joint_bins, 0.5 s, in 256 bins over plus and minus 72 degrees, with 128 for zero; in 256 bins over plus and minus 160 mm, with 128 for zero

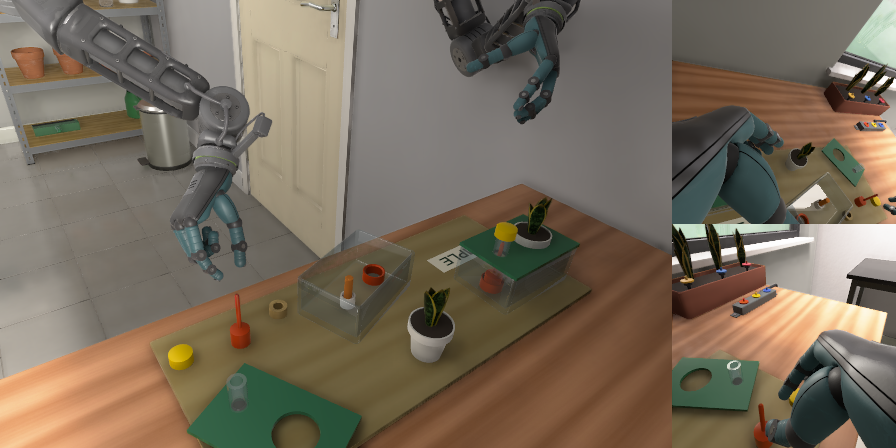R joints 6 75 -50 119 -1 -69 155, 432 -421 131, 50 14 -85, 27 -96 0, 13, tips 15 27 124, 15 66 126, 7 43 74, -10 40 66. L joints 19 22 -22 116 54 -75 57, 485 25 338, -25 -79 -57, -96 11 27, 96, tips 15 12 123, 21 -106 124, 4 -106 125, -13 -107 122. Torso joints 558. Camera 942 -614 541, -68 50 -54, 57 82 4

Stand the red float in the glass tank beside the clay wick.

126 131 128 128 128 130 131 35 128 128 128 128 128 128 128 128 128 128 128 128 128 128 128 128 128 128 128 255 128 128 128 128 128 128 128 128 128 128 128 128 128
